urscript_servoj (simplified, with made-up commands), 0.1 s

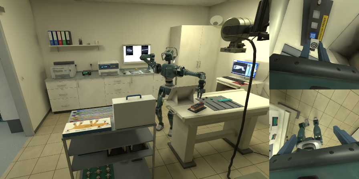R joints 143 41 -102 111 -45 98 -111, 319 -149 429, 0 0 -100, 0 -100 0, 110. L joints 74 86 -75 75 89 -89 -29, 382 612 163, 0 -1 -100, -31 -95 1, 23. Torso joints 461. Base. Camera 2185 1033 876, -73 -60 -34, -63 77 -1
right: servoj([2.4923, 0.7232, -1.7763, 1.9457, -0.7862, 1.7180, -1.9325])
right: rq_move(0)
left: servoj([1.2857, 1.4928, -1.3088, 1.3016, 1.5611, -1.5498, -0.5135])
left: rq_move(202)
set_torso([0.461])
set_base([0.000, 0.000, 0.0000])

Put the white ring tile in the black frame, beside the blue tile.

right: servoj([2.4929, 0.7229, -1.7759, 1.9469, -0.7850, 1.7175, -1.9308])
left: servoj([1.3441, 1.3920, -1.4336, 1.1988, 1.5627, -1.4781, -0.4921])
left: rq_move(219)
